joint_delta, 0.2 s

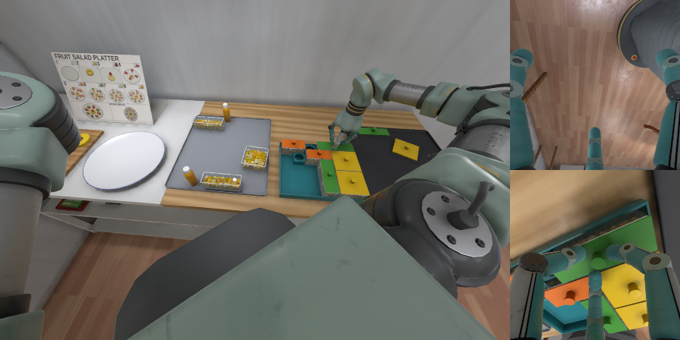R joints 97 91 -110 94 -117 92 -22, 342 -592 75, 0 2 -100, -100 3 0, 30, tips 0 -21 146, 21 12 146, -21 13 146. L joints 98 -19 70 131 23 127 108, 300 379 274, 0 0 -100, 0 -100 0, 142, tips 0 82 147, 71 -41 147, -71 -41 147. Torso joints 379. Base. Head -31 54. Camera 87 -41 584, 50 -30 -81, -52 -85 0

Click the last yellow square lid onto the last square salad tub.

R519514531497474567456509t500494500i503501501m498501501 B500500500
